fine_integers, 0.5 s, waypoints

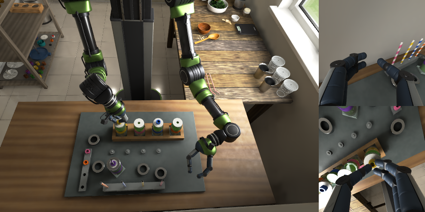R 511 -50 1032, 0 0 -100, -43 -90 0, 3, tips 0 -8 144, 12 15 146, -12 10 146. L 753 282 1021, 85 -49 -21, -50 -87 0, 24, tips 0 21 146, 12 -20 147, -12 -20 147. Base. Camera 890 77 1808, -50 7 -86, 4 100 6
51136,-5041,103241,-30648,6858,0,347,0,-835,14406,1152,1473,14554,-1152,970,14569,75257,28242,102150,21489,-5696,17302,2406,0,2109,14573,1151,-2024,14683,-1152,-1989,14669,0,0,0

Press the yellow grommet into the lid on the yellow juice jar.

51096,-5044,102434,-30646,6858,2,468,0,-1100,14554,1152,1059,14627,-1151,1041,14665,75267,28247,102144,21492,-5698,17299,2382,0,2101,14577,1151,-1968,14720,-1151,-1978,14674,18,14,3
